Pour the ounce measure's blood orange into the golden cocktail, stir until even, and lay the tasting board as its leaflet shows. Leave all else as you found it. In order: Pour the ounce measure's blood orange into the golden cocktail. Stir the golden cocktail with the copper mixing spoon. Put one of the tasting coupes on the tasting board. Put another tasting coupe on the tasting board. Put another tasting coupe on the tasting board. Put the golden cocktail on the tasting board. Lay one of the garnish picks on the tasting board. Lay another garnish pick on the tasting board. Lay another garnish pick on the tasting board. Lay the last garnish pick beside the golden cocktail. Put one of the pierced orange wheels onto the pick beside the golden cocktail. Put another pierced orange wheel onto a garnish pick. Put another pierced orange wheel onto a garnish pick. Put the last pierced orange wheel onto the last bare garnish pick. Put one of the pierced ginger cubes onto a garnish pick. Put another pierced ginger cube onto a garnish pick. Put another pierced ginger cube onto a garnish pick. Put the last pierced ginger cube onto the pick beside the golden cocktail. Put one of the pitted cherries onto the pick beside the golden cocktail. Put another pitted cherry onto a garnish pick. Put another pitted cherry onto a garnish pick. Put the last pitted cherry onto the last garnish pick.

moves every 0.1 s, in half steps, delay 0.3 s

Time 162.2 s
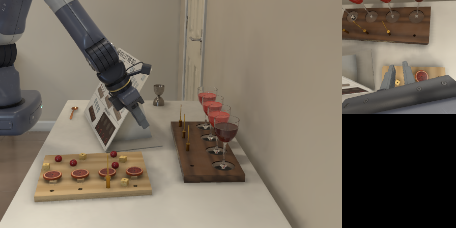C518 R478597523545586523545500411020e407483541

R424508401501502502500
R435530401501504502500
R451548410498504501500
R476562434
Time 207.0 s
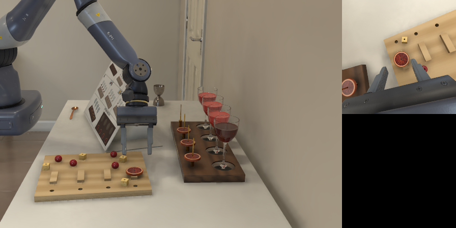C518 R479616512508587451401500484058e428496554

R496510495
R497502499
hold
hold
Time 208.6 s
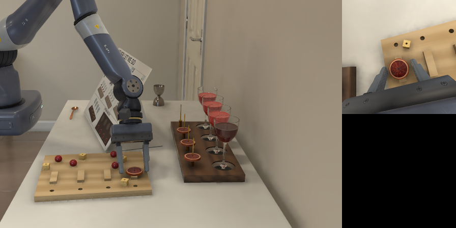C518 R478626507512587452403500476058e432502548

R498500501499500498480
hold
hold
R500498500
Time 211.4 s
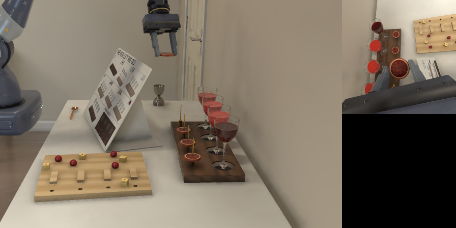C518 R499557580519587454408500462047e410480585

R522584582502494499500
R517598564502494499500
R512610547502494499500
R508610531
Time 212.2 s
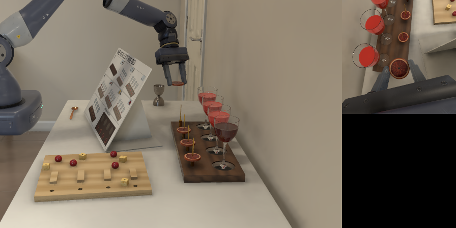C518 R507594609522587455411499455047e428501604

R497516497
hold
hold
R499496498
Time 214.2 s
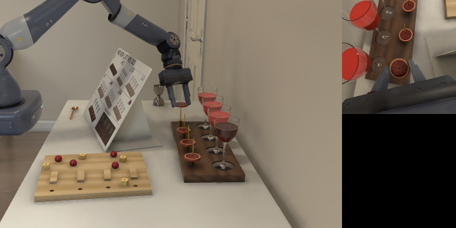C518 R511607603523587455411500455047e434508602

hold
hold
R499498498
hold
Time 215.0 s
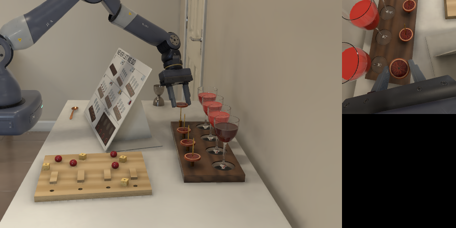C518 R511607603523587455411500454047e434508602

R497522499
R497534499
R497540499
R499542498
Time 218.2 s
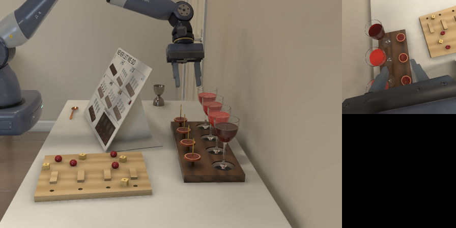C518 R515576554510587451402500480055e430495577

R472516386499518498500
R464530392499516498500
R452544401500516500500
R445554410500518500500
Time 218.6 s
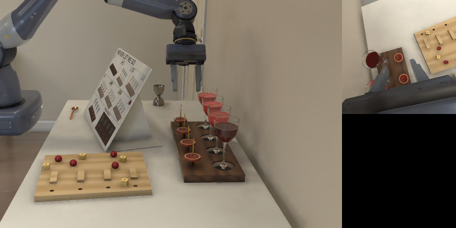C518 R511576528504586450400500493055e430495565

R439566423498518501500
R435572433500516500500
R430578444500516500500
R428580453500516500500
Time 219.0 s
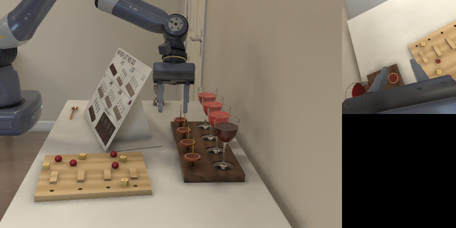C518 R500588509497586450400500505055e429497556

R427582462500516500500
R430578470500514500500
R440566479500510500500
R452552487500506500500
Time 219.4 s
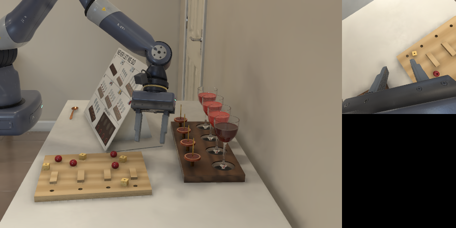C518 R484606498491587451402500517055e429499548

R466536490
R476524494
R486512497
hold
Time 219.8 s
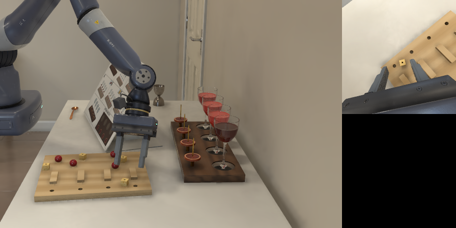C518 R474618495489586451403500522055e430502544

R498500501
hold
hold
hold
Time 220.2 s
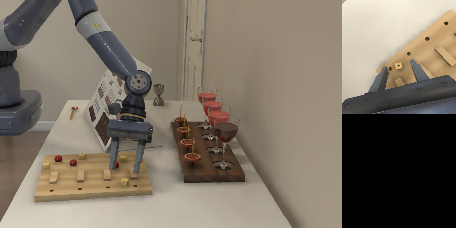C518 R472619494489586451403500522055e430503543

R498498501
hold
hold
R499506496500502500478
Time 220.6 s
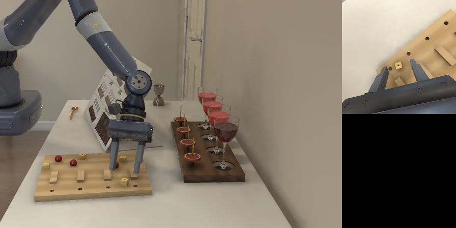C518 R472619495489586451403500522055e430503543

R500512489
R499522487
R501528491
R500526496
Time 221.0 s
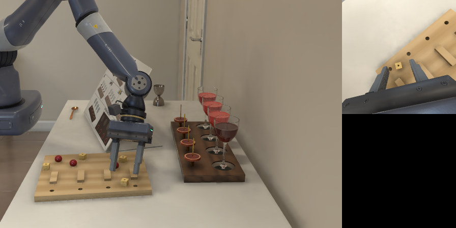C518 R472621494488586451403500523044e431504543

R499516498
R498508501
hold
hold
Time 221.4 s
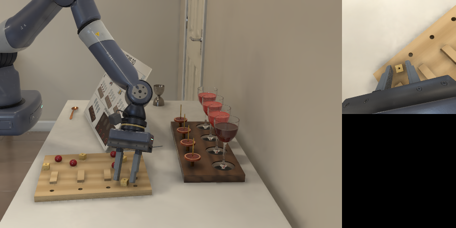C518 R473626492488586451403500523033e433508541

hold
R498498501500500500477
hold
hold
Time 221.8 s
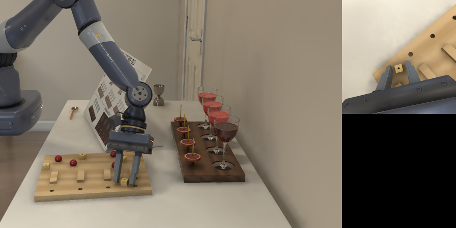C518 R473627492488586451403500523033e433508541

hold
hold
R500496500
R500482500499500498493
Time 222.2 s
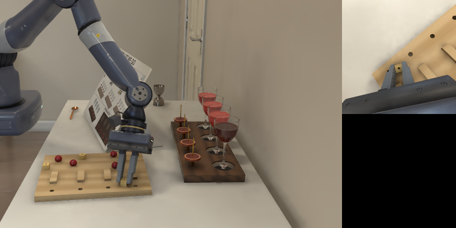C518 R473627492488586451403500523017e433508541

R498464501
R498436505500498500500
R501412508501496502500
R505394517500494500500
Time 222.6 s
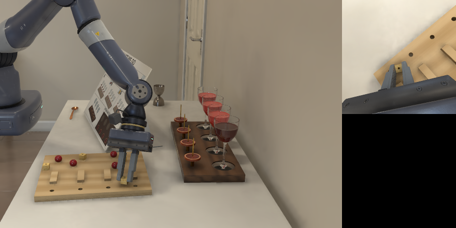C518 R473623492489586451403501523017e432506542

R507386528500492500500
R509386539500488500500
R515390548500486500500
R517396560500484500500
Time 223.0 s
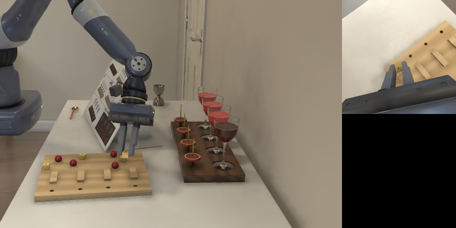C518 R474601496491586450402500519017e423492548

R521406569501484502500
R524414581501484502500
R526422588500484500500
R528432597502484499500
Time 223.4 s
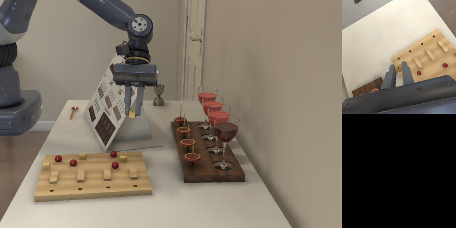C518 R478579509497586450400500507017e413482557

R530440602502484499500
R531452606500484500500
R531464610500484500500
R532474614500482500500
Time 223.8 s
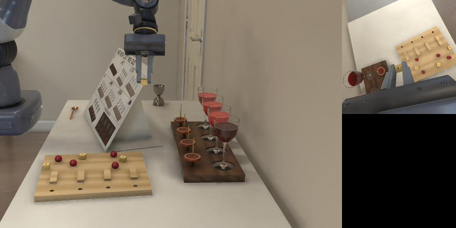C518 R485564529503587450400500495017e407477567

R532484614500482500500
R533496616502484499500
R532506614502484499500
R533518616502482499500
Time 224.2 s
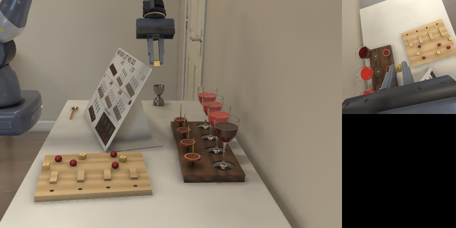C518 R492558554509586450402500482017e408478576

R532530612500484500500
R529544607500484500500
R528556603502482499500
R525570591502482499500
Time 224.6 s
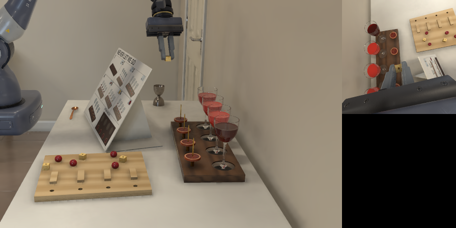C518 R500561579515586452405500470017e414483586

R524584581502484499500
R519594564502486499500
R512598547500486500500
R507590528500490500500
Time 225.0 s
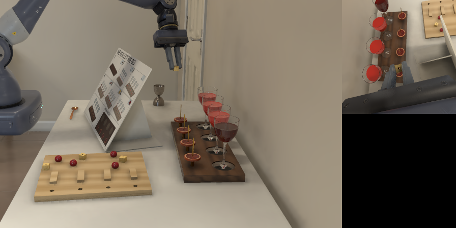C518 R506577599521587454409500458017e423492597

R503576514502494499500
R500552504
R498530501
R497514499
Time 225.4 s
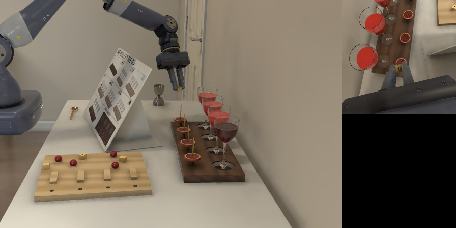C518 R509596607524587456412500452017e429502602

hold
hold
hold
hold
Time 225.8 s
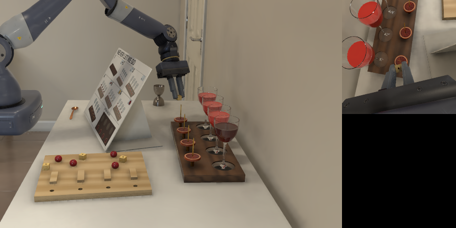C518 R509601607524587457413500451017e430504603

hold
R499498496
hold
hold
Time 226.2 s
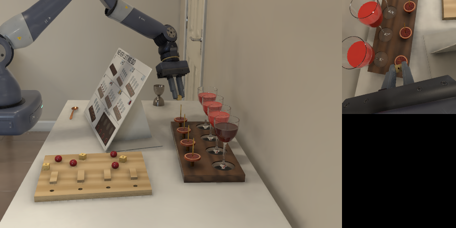C518 R509601607524587457413500451017e430504603

hold
R505500485
R511502474
R509502475
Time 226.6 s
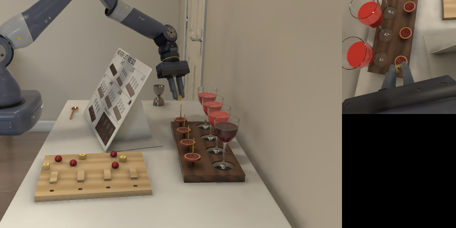C518 R509601607524587457413500451017e430504603

R505500485
R502502493
R499506496
R497512497
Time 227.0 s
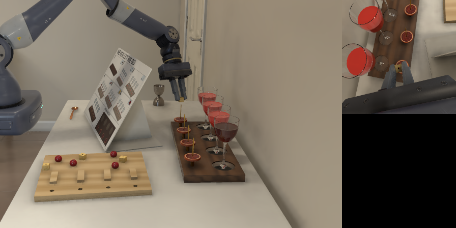C518 R511601603524587457413500451017e432504601

R497512499
R499508498
hold
R497498499
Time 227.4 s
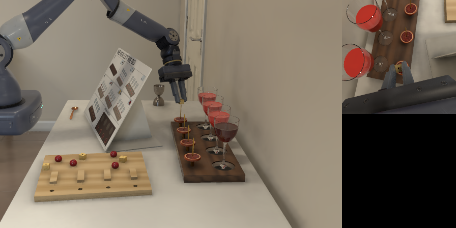C518 R511604603524587456413500451017e432506601

hold
hold
hold
R499508498
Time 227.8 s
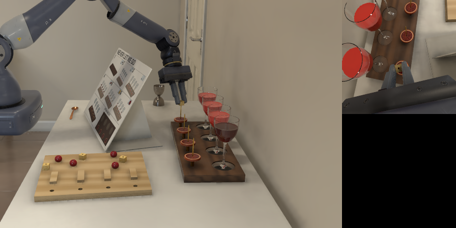C518 R511604603524587457413500451017e432506601

R499518498
R497528497
R497534497
R497538499
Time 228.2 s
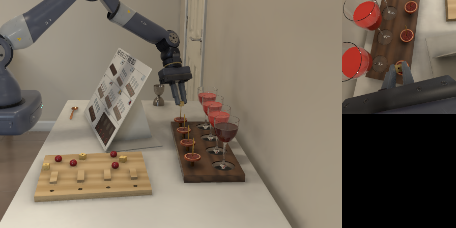C518 R511606603524587457413500451017e433507601

R499536498
R497530499
R497518499
R497508499
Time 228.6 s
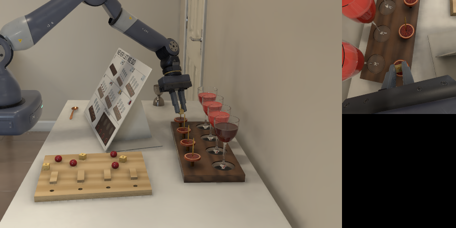C518 R511614603524587456413500452017e436512602

hold
hold
R499498498499500498516
R499496498
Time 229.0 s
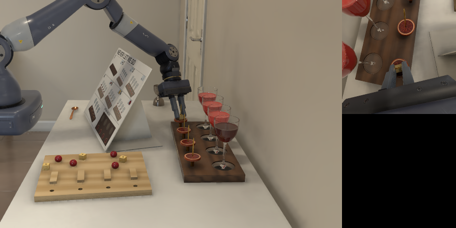C518 R511617603524587457413500451017e436513603

R498484501500500500500
R500468504503502501500
R499442509504508500500
R497416510504514500500
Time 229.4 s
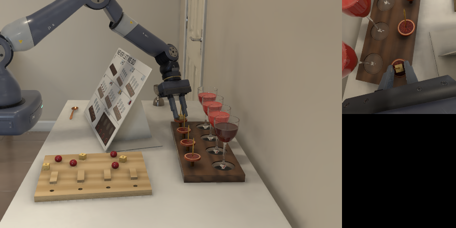C518 R511616603525586456413500451033e436512603

R493398505508524499500
R490390497513534499500
R485394489514544499500
R479402480517552500500
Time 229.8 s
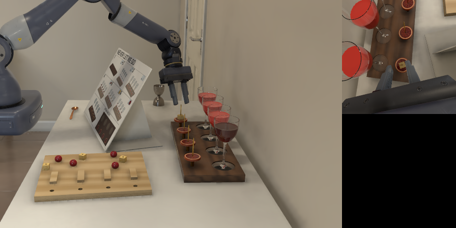C518 R511600605520588457408502461033e432505601

R476414473517554500500
R474422467514554499500
R471428460514554499500
R467434455513554499500
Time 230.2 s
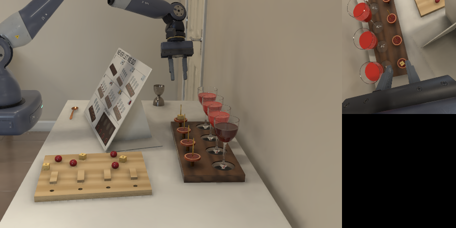C518 R507579602507593463400506497033e428497596

R466442451513554499500
R464448448513554499500
R462454442512556502500
R459460439512556502500
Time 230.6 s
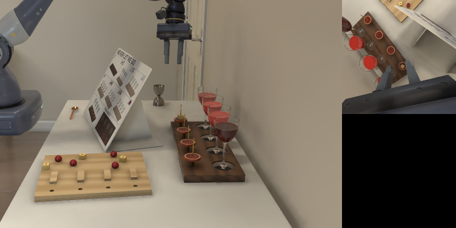C518 R500565593495596473407506537033e423490588

R458466437509556501500
R455472436509554501500
R455482436509554501500
R454488432510556503500
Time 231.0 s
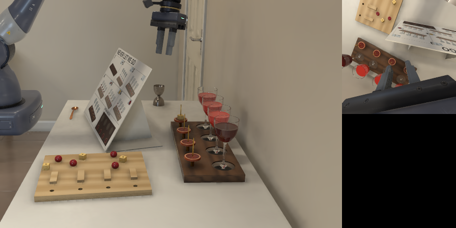C518 R492556580486598485431501573033e417484579

R455494434508556503500
R455500436508556503500
R454506439508554503500
R453510437506554504500
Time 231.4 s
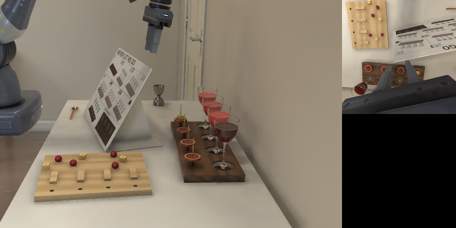C518 R482553566481598498467495594033e410479570

R455518440506554504500
R454524443506556504500
R454530445507556506500
R456534449507554506500
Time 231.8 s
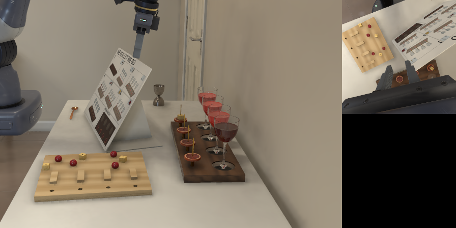C518 R472556553481597511508490599033e404476563

R457540452507554506500
R457542457507554508500
R458548459507556508500
R461552462507554508500
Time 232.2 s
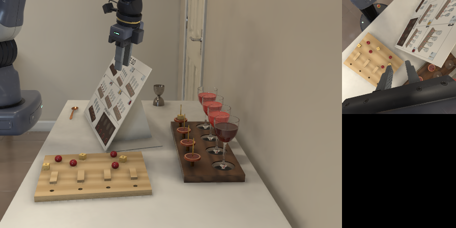C518 R463564543484596524548486587033e400475557

R463556467506554509500
R463560472506554509500
R465560477507554508500
R467564481508554510500
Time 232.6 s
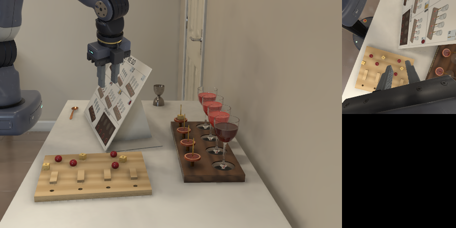C518 R454575535491593535580486559033e398475550

R468566485508554510500
R470566488508554510500
R470568490510552509500
R474568493510550509500
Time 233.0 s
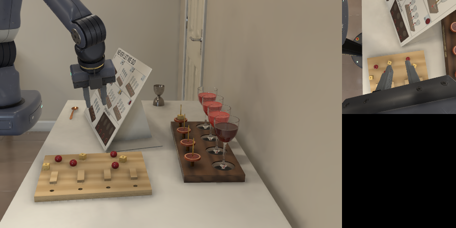C518 R447589531500591542597490521033e399478543

R475570497508544510500
R477568501507536508500
R478562504504526505500
R480554504501518504500
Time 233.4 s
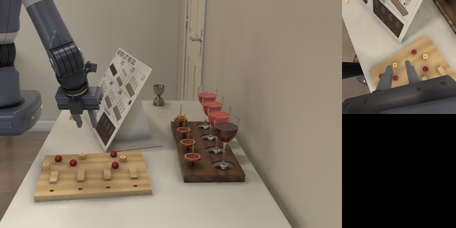C518 R441604529511588547599497484033e401483534

R485542506501510502500
R491530504
R494516502500502500500
hold
